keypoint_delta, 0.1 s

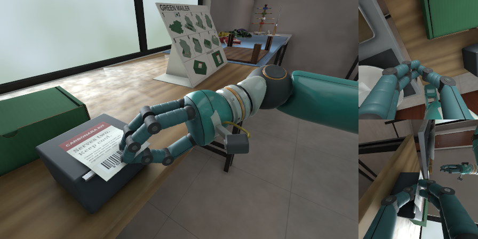R -63 162 165, -89 24 -39, -22 -97 -9, 0, tips 0 -6 146, 12 7 147, -12 8 146. L -365 74 58, 1 100 -1, 85 0 53, 0, tips 0 5 144, 12 -4 146, -12 -3 146. Base. Head -32 33. Camera 241, 0 55 84, 100 0 0

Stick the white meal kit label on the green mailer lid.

R500499500500501500500501500t500511495i500489495m500494497 L500500500t500499499i500501500m500502499 B500500500
